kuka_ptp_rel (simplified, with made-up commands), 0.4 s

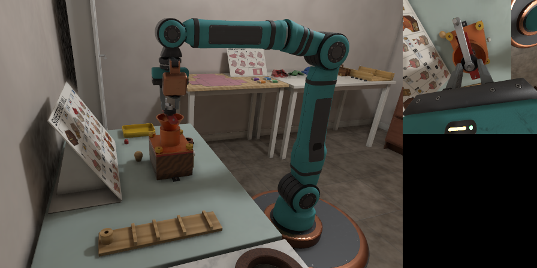R joints 16 -3 94 0 89 -90, 602 -149 232, 1 1 -100, -96 27 -1, 34. Base. Camera 957 650 506, -47 -79 -39, -87 50 4

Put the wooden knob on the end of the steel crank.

PTP_REL {A1 1.87, A2 1.60, A3 -4.88, A4 1.53, A5 3.41, A6 -2.28}
